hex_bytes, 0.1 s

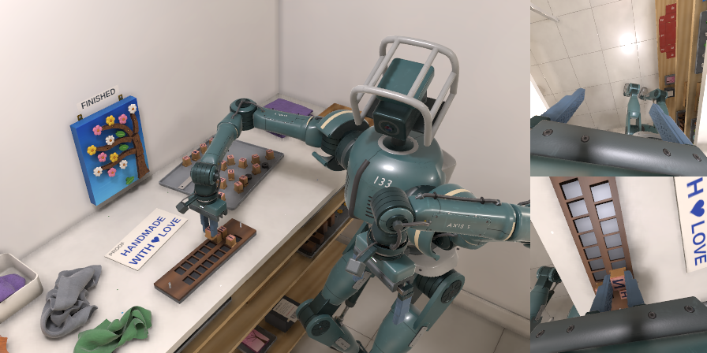R -181 1047 1171, 0 100 0, -81 0 59, 21. L 202 763 664, 0 100 0, -48 0 88, 110. Base. Camera 1927, -1 59 81, 100 1 0

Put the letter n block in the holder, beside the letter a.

80480682F800800800E68800800800800800800000800800800
